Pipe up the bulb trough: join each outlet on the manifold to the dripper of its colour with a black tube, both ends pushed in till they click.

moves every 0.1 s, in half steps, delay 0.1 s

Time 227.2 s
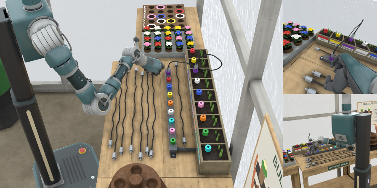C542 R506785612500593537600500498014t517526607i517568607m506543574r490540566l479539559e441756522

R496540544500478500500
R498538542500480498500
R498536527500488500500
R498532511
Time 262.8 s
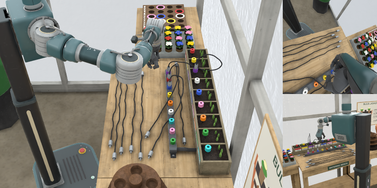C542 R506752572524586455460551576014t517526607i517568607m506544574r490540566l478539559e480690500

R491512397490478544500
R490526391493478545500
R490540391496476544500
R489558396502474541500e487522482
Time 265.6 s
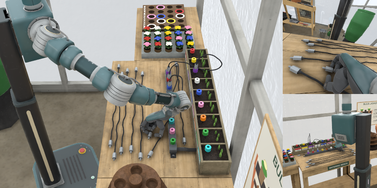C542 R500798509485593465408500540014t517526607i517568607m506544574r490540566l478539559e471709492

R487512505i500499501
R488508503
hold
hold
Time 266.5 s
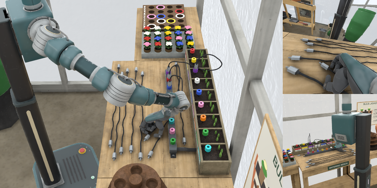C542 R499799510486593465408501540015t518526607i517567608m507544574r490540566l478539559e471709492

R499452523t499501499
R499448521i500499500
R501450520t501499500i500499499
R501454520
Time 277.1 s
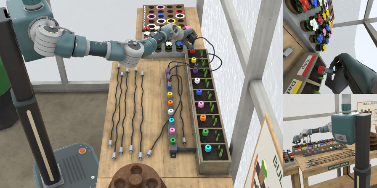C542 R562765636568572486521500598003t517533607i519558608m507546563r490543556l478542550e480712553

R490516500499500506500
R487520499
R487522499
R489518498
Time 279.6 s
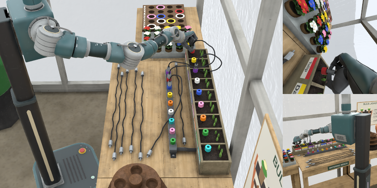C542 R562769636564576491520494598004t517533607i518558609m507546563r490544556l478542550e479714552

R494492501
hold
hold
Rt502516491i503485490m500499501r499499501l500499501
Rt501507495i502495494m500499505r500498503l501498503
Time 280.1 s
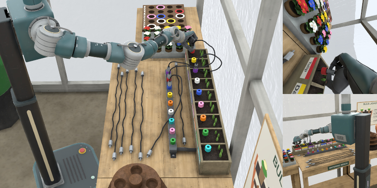C542 R562769636564576491520494598004t517533607i518557609m507546563r490544556l478542550e479714552

Rt500498499i499506498m500499507r500499505l501497505
Rt500493501i499510499m500498509r500498506l501498508
Rt499492501i498510499m500499507r500499505
Rt500494500i499507500r500499504
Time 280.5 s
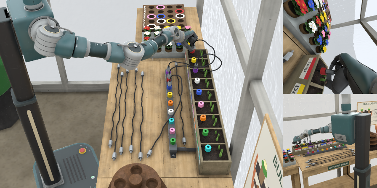C542 R561767636564576492520493598007t518531607i518562607m507544570r490542560l478539555e479713551

Rt499499499i499502500r500500505
Rt500501499m499500502r500500505
R494500499r500500506
R488492501
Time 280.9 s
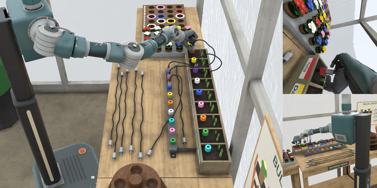C542 R561767636564576492520493598015t517526607i517568608m506543574r490540565l478539559e479713552

R482484500500500500500
R480480501
R467472502r500500499
R448460505r500500498
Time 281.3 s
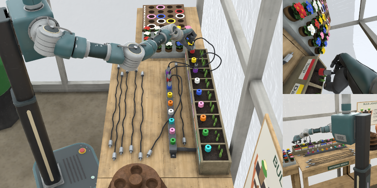C542 R559765636564576492520493598014t517526607i517568608m506543575r490540569l479539559e480713549

R434450508e509490469
R428446509r500500498
R442456508r500500498
R470478503
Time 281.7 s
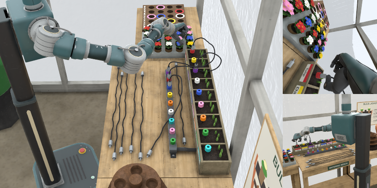C542 R549757637564576492520493598014t517526607i517568608m506543575r490540568l479539559e481712542

hold
hold
hold
R484492452494486510500
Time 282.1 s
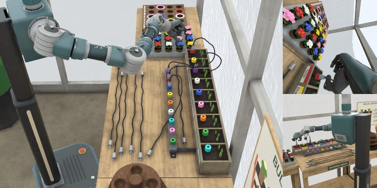C542 R544753638564576492520493598014t517526607i517568608m506543575r490540566l479539559e482712541

R470484402488474519500
R467480372485468522500
R465484375483468525500
R464486379483468525500
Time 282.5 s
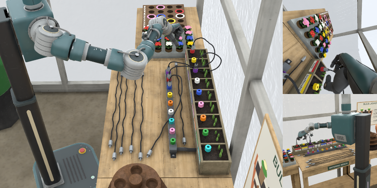C542 R539751622557582495506501600014t517526607i517568608m506543575r490540566l479539559e483706524

R463490381483468525500
R464496379483468525500
R466500377483468525500
R466506377483466525500
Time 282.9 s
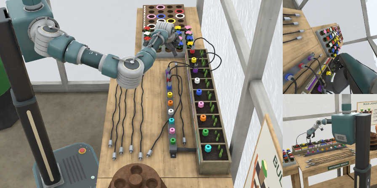C542 R532749597543590497483512598014t517526607i517568608m506543575r490540566l479539559e480700504

R466508377483466525500e473484441
R466508379484468527500e475484450
R466508379484468527500e475486455
R464510377483468525500
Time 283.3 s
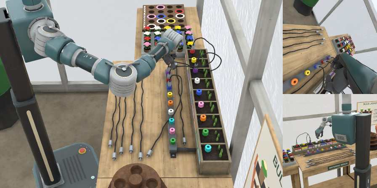C542 R525751574530595495461517591014t517526607i517568608m506543575r490540566l479539559e474697490

R466512377483468525500
R466514379483468525500
R467520381483468525500
R465528381483468525500
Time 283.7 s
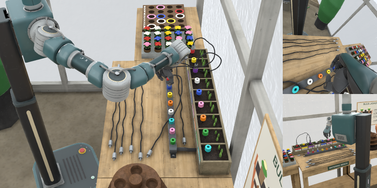C542 R517753545513599489437517575014t517526607i517568608m506543575r490540566l479539559e469695482

R467538382483468525500
R468546386483468525500
R469552388483468525500e495506497
R468556393483468525500
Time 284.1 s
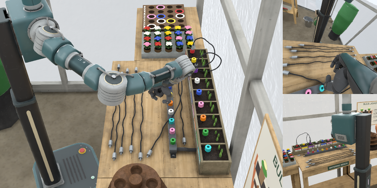C542 R510760520499598479419511557014t517526607i517568608m506543575r490540566l479539559e465696479

R469558398483470523500
R472562412486476518500
R478564425489482513500
R482568443494490508500
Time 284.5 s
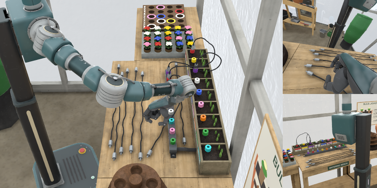C542 R504773499489594468408502539014t517526607i517568608m506543575r490540566l479539559e465699479

R486568458
R490544478
hold
R498498500
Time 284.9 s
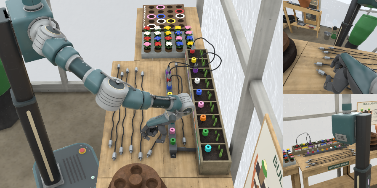C542 R501785489487593465406499534014t517526607i517568608m506543575r490540566l479539559e465704480

hold
R496502499
R490518492500504500500
R483534481500510500500
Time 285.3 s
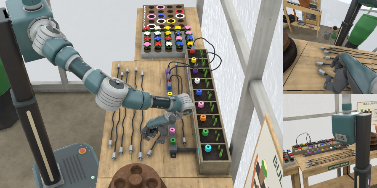C542 R501785489487593465406500534014t517526607i517568608m506543575r490540566l479539559e464704480

R480542478500510498500
R483542480500508498500
R489536490
R494530499502502500500
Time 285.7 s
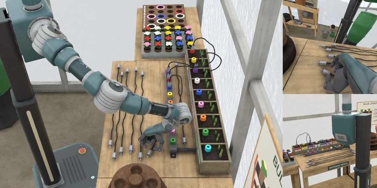C542 R498794484485593465408500540014t517526607i517568608m506543575r490540566l479539559e463707480

R497524503e511512518
R496520501
R498510500
R496508501
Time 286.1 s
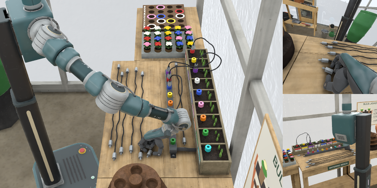C542 R497799484485593466409500541014t518527606i517568608m506543575r490540566l479539559e464709483

Ri500500501
hold
Rt499502501i500498501
Rt499504501i500496501
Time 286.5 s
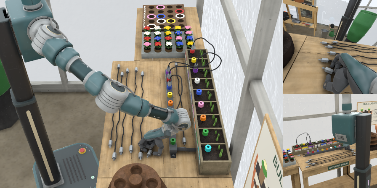C542 R497799484485593467409500541014t518527606i518568607m506543575r490540566l479539559e464709483

hold
R496506499498498500500t499504500i500496500
Ri500496500
R496506501500498500500i500496500
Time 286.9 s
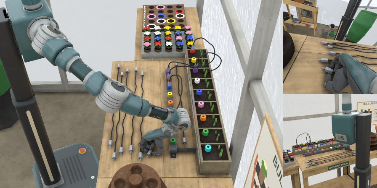C542 R497799484485593466409500541010t518529606i518565607m506543575r490540566l479539559e464709483

R496504501500498500500t499497501i500496501
Ri500496501
R496502499500498500500i501496501m500501500
R498492499i501496501
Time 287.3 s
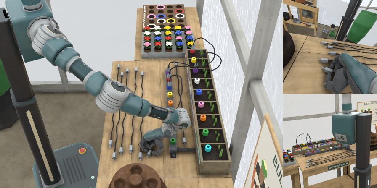C542 R497799484485593466408500540008t518529606i518562607m506543575r490540566l479539559e464709483

R498478500498498500500i500495500
R500456510i500495500
R505442519i500495500
R506436523i501495500
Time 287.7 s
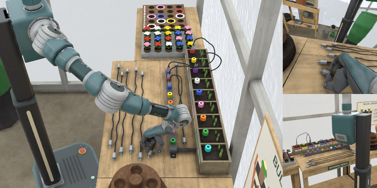C542 R498793485485593466408500539008t518527607i518556608m506544574r490540566l479539559e464707481

R506442523t500501499i500499499
R503462514t500509496i501493495m500500498r500500498l500500499
Rt500502500i500497500m501500500r499500500l500500501
Rt500504501i500498501l500500501
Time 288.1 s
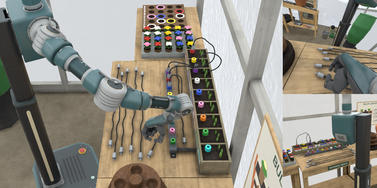C542 R499784489485593466408500539001t518531605i519551606m506544573r490540565l478539559e463702479

Rt500503502m500500501r500500501
R497500503t500502500i499510500
R499504506500502500500t500495500i498515500
R500508510500504500500t500492500i498515500
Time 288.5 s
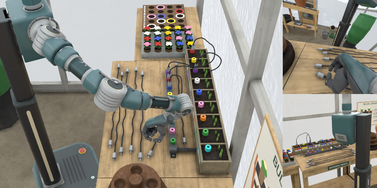C542 R499784489485593466408500539000t518534607i519553608m506544574r490540566l478539560e463702479

R500506508500504500500
hold
hold
hold
hold
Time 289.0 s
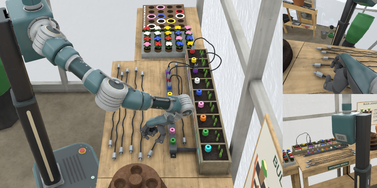C542 R500785490484593466409500541014t518526607i517568608m506544574r490540566l478539560e464703480

hold
R493518487500498498500
R489536474
R488544466500498500500
R489542472500498500500
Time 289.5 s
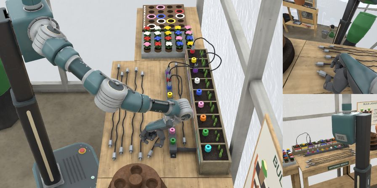C542 R499790486485593466408500540014t518526607i517568608m506544574r490540566l478539560e464705480

R492536485
R495532497
R498526500
R496520501
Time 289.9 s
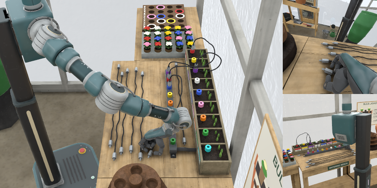C542 R498798483485593466408500539014t518526607i517568608m506544574r490540566l478539560e464709482

R498510500
hold
Rt499500501
hold
Rt499502501i500498501
R496506501500498500500t499505501i500496501
hold
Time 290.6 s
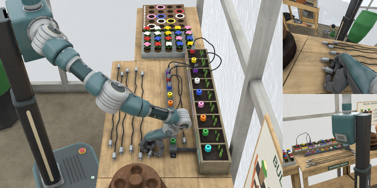C542 R498799483485593466408500539014t518527606i517568607m506544574r490540566l478539560e464710484

R496506501500498500500i500496500
Ri500495500
R496506501500498500500t499502500
Rt499497500i501496500
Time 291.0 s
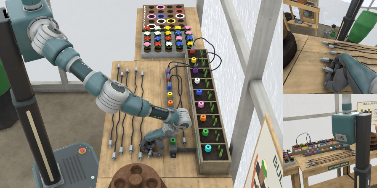C542 R498799483486593466408500538008t518530606i518564607m506543574r490540566l478539560e464710484

R496504501500498500500i501496501
R496502501500498500500
R498492500i500496501
R498478500t499503500i500498499l501500499e500482492
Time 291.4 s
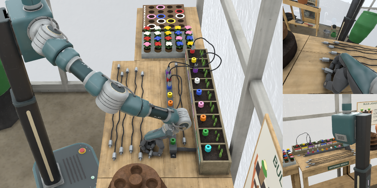C542 R498799483486593466407500537008t519529605i519560607m506543574r490540566l478539560e464710484

R500456510t500512496i501491494m500500498r500500497l501500498
R503440520t501516494i502489492m500500497l501500497
R506436525t501509496i502493496m500500497r500500497
R506442523t501508497i501493498m500500497r500500497l501500497
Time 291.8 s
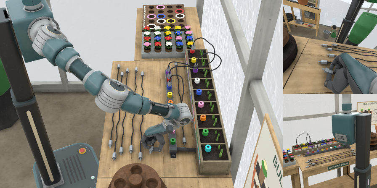C542 R499794485486593466407500537004t517531606i519557606m506543573r490540565l479539559e464705480

R504462516m500500497r500500497
Ri501492497m500500497r500500497l500500498
Rm500500497r500500497l500500498
hold
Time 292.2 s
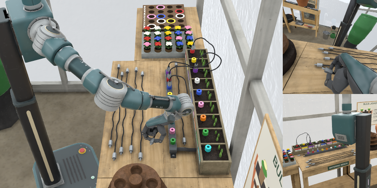C542 R500784488486593465407500537003t518532607i519557607m506544569r490540561l479539555e464702479

R498492507501502498500t500507495m500500497r500501497l500501498
R507464537505514480500
R518434572509530463500m500500497l500501498
R519418588512538456500t501508495i502491496m500501498r499501499
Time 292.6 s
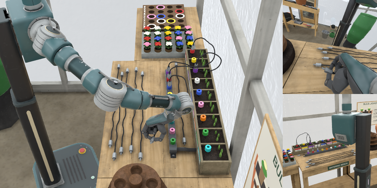C542 R501782491490594467409504540003t518533607i519558607m506544565r490541558l479540553e462700477

R520418590514540455500t501510494i502489495l500501499
R524422589515540453500t501512492i502487493m500501499r499501499l500501499
R526428588515538453500t501514491i502486492r500501499
R535440584515538453500t501516490i502484491
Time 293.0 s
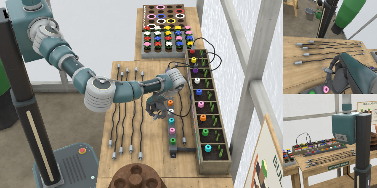C542 R507765510514596475429527565003t518533607i520557607m506545563r490542557l478541551e455692468

R546454579513540453500t501517489i503483490r500501499
R557472574513540453500t502517489
R565486573513538453500e513500509
R568492568515538451500
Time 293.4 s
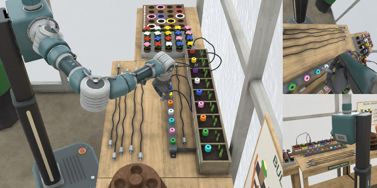C542 R518755527539589476461539584003t518534606i519557607m506545563r490543556l478542551e453690466

R567494564515538451500
R560496559513538452500
R557496556513538452500
R554498551513538452500
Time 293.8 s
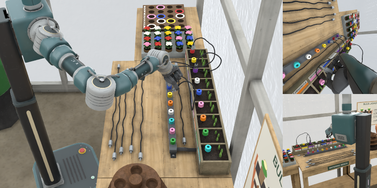C542 R532754538557577472494538592002t519534606i519558607m506545563r490543556l478542551e457692470

R550500545513538452500
R545504534513540452500
R541508525515540451500
R535510516515540451500
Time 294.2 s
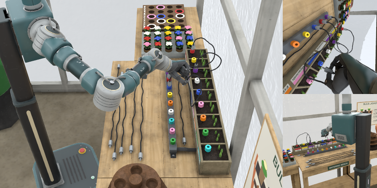C542 R545753548572556458535523591002t519534606i519558607m506545563r490543556l478542551e463701478

R529512509511538452500
R528514505507530463500
R526516504504520474500
R523514501503510487500
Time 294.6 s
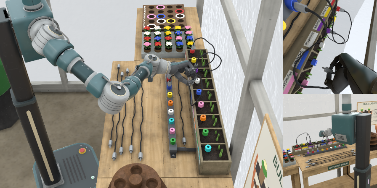C542 R552754551574538444561500580002t519534606i519558607m506545563r490543556l478542551e465715487

R520514499
R520512499
R518510500498500499500t500513492i503486492
R511506502t499508494i502490495m500501499r500501499l500501499
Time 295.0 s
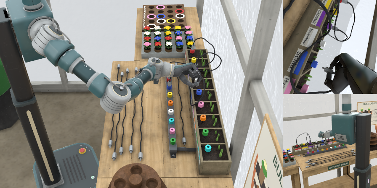C542 R557757550573534441564495577002t519534606i519558607m506545563r490543556l478542551e466718492

R502502501t499506496i502492497
Rr500501500
Ri501491496l500500501
hold
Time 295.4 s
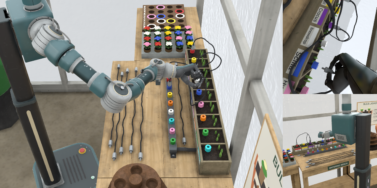C542 R559758550573533441564495577003t518534606i520558608m506546562r490543555l478543550e467719493

hold
R500506500501500496500
R502512500502500493500
R502516501502500493500
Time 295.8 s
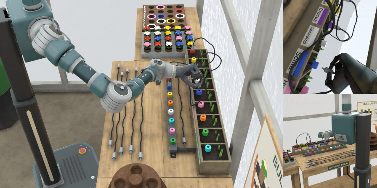C542 R559759550574533441564495577003t518534606i519558608m506546562r490544556l478543551e466719493

R500512502501500494500
R499510502
R498508500
R498506500
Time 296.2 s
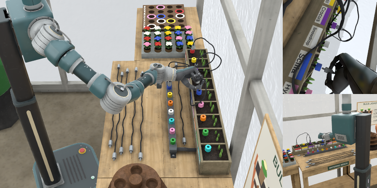C542 R560762550575531441564491577003t518534606i519558608m506546562r490544556l478543551e466722494

R496506501
R496506501
R498508500t501507495i501490495m500499501
R498508500t501509494i501488493l501499500
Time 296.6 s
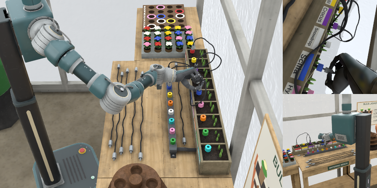C542 R560763550575530441563491577003t517534606i519558608m506546562r490544556l478543551e466722494

Rt502511493i502486492
Rt502513492i503484491
Rt503514491i504483490
Rt503516490i502481488
